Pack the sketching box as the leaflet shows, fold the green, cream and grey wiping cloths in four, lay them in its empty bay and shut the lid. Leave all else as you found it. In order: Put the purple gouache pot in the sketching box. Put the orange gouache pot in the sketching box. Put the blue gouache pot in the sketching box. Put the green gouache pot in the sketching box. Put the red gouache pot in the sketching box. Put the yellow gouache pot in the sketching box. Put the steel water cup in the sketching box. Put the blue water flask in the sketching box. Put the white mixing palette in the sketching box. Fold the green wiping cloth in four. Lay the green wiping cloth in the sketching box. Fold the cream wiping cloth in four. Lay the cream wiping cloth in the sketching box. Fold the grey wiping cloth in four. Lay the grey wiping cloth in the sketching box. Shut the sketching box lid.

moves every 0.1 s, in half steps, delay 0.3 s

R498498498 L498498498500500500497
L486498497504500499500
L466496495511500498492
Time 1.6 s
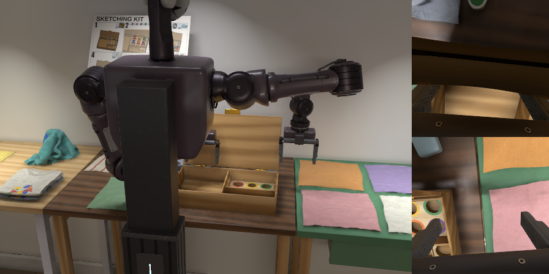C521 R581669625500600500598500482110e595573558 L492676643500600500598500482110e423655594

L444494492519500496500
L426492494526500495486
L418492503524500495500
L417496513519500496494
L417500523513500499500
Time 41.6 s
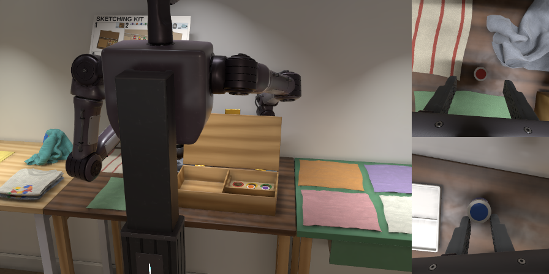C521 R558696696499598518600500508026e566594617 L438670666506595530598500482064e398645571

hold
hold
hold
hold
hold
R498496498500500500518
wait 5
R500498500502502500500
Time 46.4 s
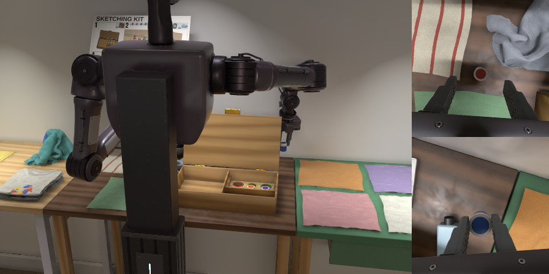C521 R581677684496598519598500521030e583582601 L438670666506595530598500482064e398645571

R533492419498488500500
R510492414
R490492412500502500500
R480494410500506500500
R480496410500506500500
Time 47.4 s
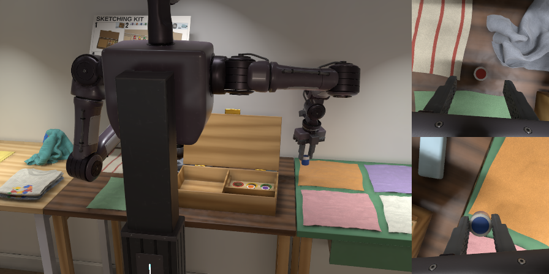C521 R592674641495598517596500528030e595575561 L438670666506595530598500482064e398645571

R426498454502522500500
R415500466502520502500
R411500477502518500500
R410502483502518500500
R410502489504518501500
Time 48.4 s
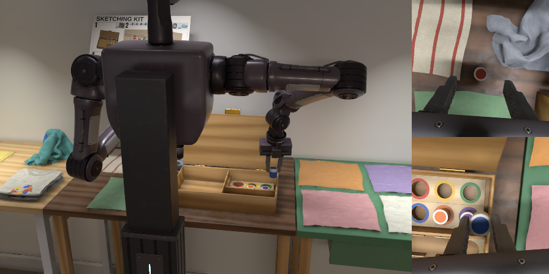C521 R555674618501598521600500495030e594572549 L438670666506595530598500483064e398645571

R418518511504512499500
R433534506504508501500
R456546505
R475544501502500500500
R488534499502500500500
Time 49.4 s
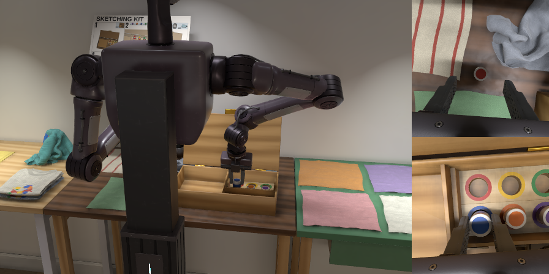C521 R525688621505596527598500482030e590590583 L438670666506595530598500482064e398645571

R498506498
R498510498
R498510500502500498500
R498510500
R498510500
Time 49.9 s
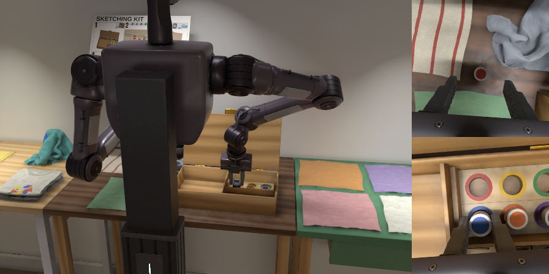C521 R525689621504596527598500482030e590590583 L438670666506595530598500482064e398645571

R498512498
R498510498
R500508498
R500506498
hold
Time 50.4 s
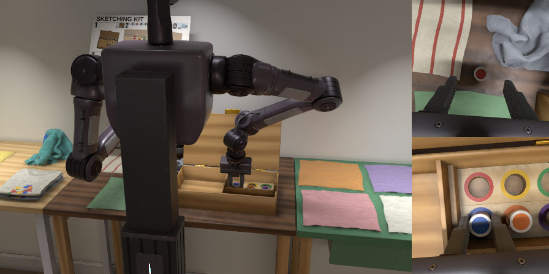C521 R524692621505596527598500482030e589592583 L438670666506595530598500482064e398645571

hold
R498500498498500500510
R498498498498500500506
R498498500500500500500
R498498500
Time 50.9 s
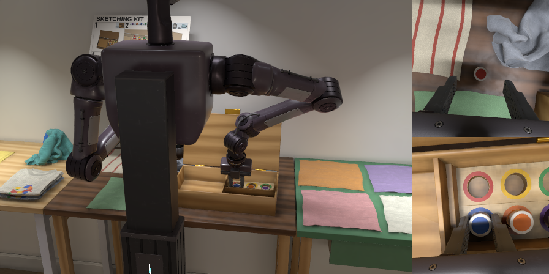C521 R525693621505596527598500482030e589592583 L438670666506595530598500482064e398645571

hold
hold
hold
R498490500e501492506
R498476500
R498452498
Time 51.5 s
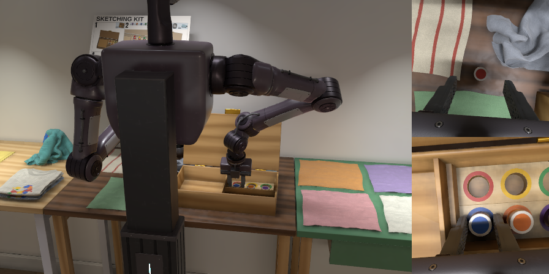C521 R525693621505596527598500482036e589592583 L438670666506595530598500482064e398645571

R498436498
R498456498
hold
R500498500
hold
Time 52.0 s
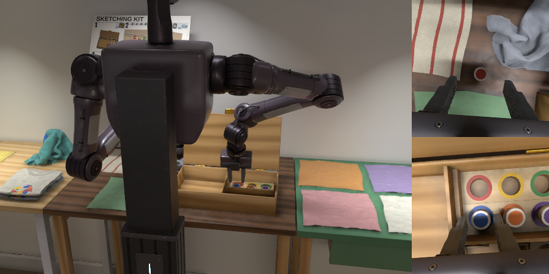C521 R524684621505596527598500482036e590589583 L438670666506595530598500482064e398644571

R505498497500498500503
R534488493498490500500
R567476492496480499508
R584472491494474501500
R586474492494472501511
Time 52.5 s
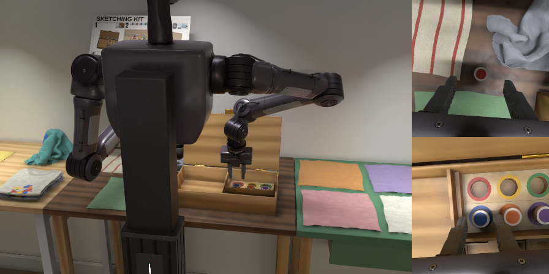C521 R525682621505596527598500483036e591588582 L438670667506595530598500482064e398644571

R582478497494470501500
R580484499494468499500
R575486502496466499500
R571490501496464499500
R569492502496462497500
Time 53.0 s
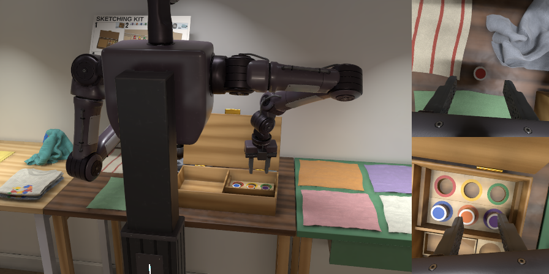C521 R547676619498598522600500506047e595575556 L438669666506595530598500482064e398644571

R564492505498462498504
R555492510498464498500
R550494513498464498500
R544494515498464500500
R541494517498464500500
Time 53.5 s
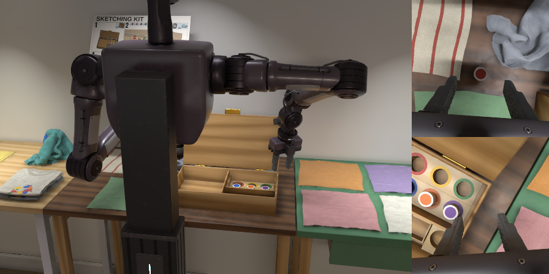C521 R565673620493598517593500537047e594571546 L438670666506595530598500482064e398644571

R541494521500464498500
R536496522500462498500
R533496525500462498500
R527496526500464500500
R519496526500464500500
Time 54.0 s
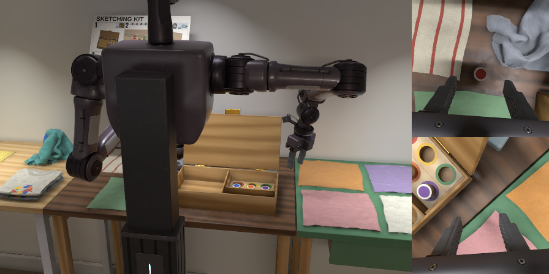C521 R580672625488598512573500569051e594572550 L438670666506595530598500482064e398644571

R513496525500464500500
R507498526500464500500
R503498525502464502500e501504543
R500498527502464502500e500500549
R499498526500464502500
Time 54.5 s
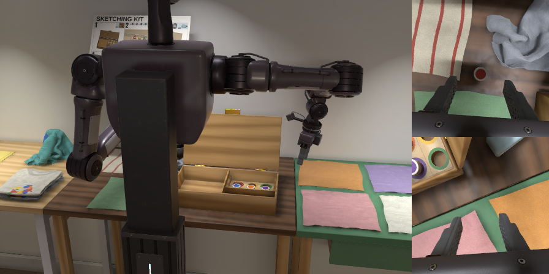C521 R587672632484598508547500588051e595575559 L438670666506595530598500482064e398644571

R497500526500464502500
R497500526500464502500
R495498525502464502500
R495500525502464502500
R493500525500464502500
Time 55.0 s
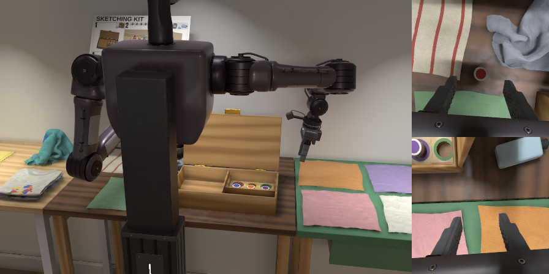C521 R588672641480598501510501599051e595576572 L438670666506595530598500483064e398645571

R491500523500464502500
R491500523502464502500
R490502520499464504500e479498553
R483502521497464504500e474486564
R477504522497464505500e468486565
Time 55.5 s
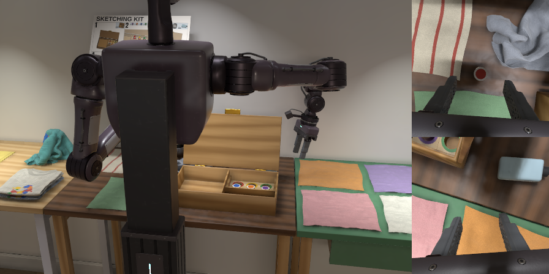C521 R587672648478597494475501597051e591577585 L438670666505595530598500483064e398645571

R469506522497466505500e466494562
R459510522495466505500e458500565
R449512520495464505500e455496568
R443512521494464507500
R439510520495466505500
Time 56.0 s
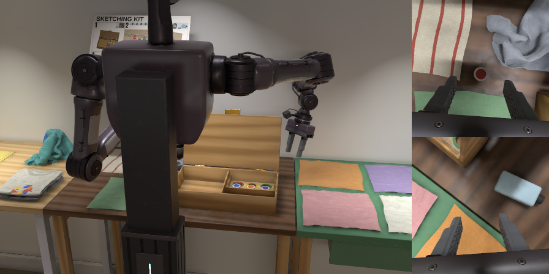C521 R582674655477596484444500583051e585575600 L438670666505595530598500483064e398645571

R433510518495470505500
R424506519495480505500
R414504519495492505500
R408504519
R408502517497500504500e457506532
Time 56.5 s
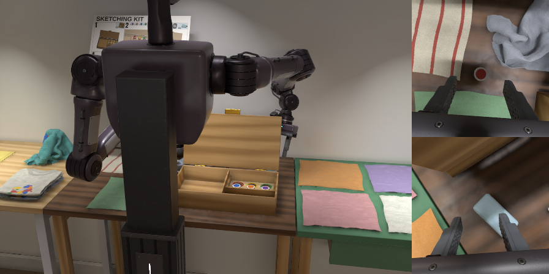C521 R566678661479593471420500560051e572575616 L438670666506595530598500483064e398645571

R409502515495498503500e446502534
R409504515495500503500e444508535
R409506515495502503500
R411506514497504504500
R420508512498506502500
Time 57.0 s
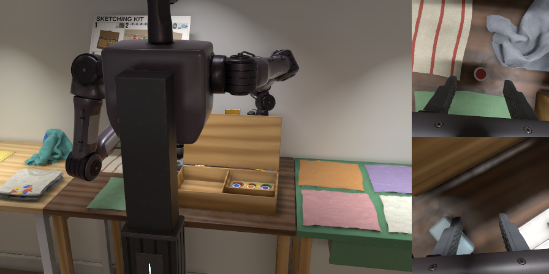C521 R542679667477591466417500556051e560577625 L438670666506595530598500482064e398644571

R431510508498506502500
R446508505
R460506504500502502500
R480502500500502502500
hold
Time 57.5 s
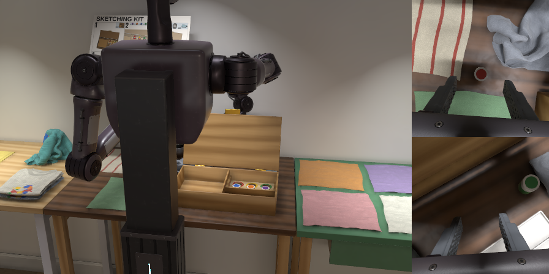C521 R520682671474589464420501560051e547582631 L437670667506595530598500483064e398644571

R501498496
hold
hold
hold
R501498496
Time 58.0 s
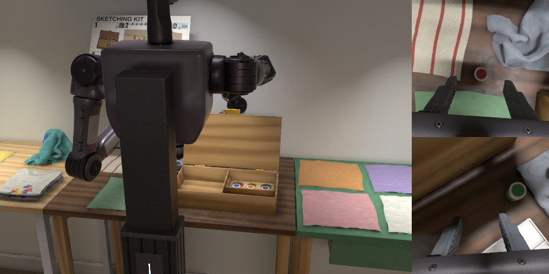C521 R514683672472589464420500561051e544583632 L437670666506595530598500482064e398644571

hold
hold
R501498496
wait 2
R480502500
R454506503500500500497
R434518502
R424528502
R429534499
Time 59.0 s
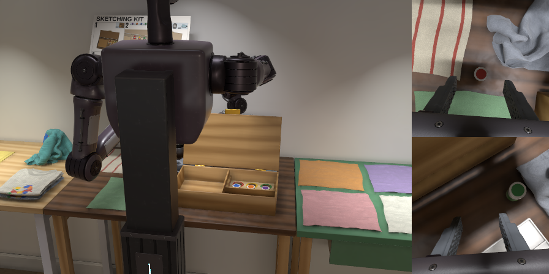C521 R513683672472589464420500561051e543584632 L438670666506595530598500482064e398644571

R442536496
R465534491
R484530488
R496518491
hold
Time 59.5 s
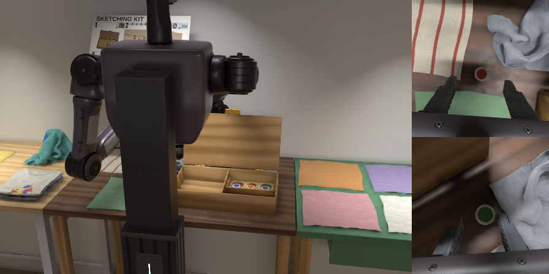C521 R495691673473589463420500560048e527591634 L437670667506595530598500483064e398644571

hold
R501496496500500500495
hold
hold
hold
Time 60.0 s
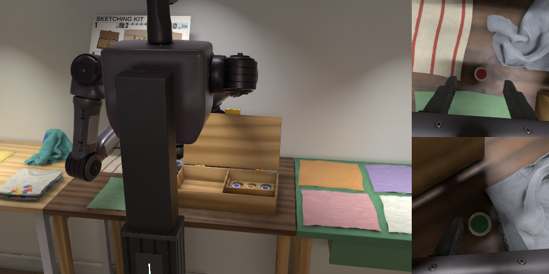C521 R493695672472589464420500560048e525594633 L437670667506595530598500482064e398644571

hold
R501498494500500500495
hold
R501498494500500500495
hold
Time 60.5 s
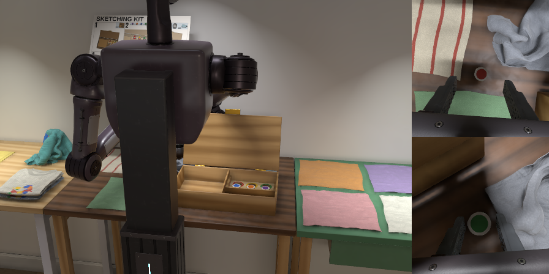C521 R493695672473589464420500560043e524594633 L437670667506595530598500482064e398644571

R501498496502500500495
hold
R501498496500500500495
hold
hold
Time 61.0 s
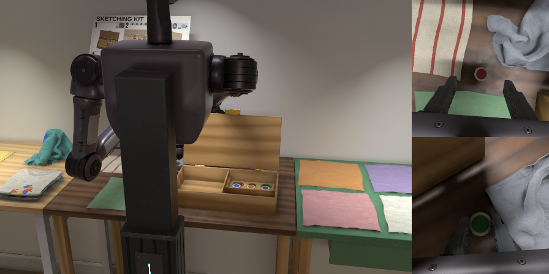C521 R493695672473589464420500560030e525593633 L437670667506595530598500482064e398644571

hold
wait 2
R501498494
hold
hold
R511478498
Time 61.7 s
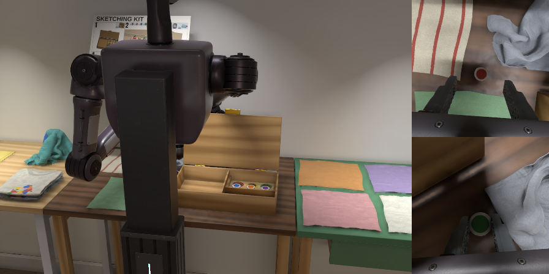C521 R493695672473589464420500560030e525594633 L437670667506595530598500482064e398644571

R524460501
R549452500
R569454494
R584462491
R586472488
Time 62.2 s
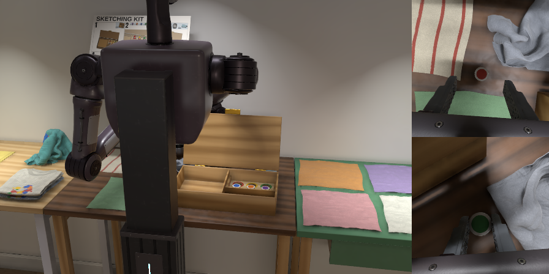C521 R494692673473589464420500560030e529591633 L437670667506595530598500482064e398644571

R587476484500498498500
R588480482503494496500
R590484480505492497500
R590486480505494497500
R590488480
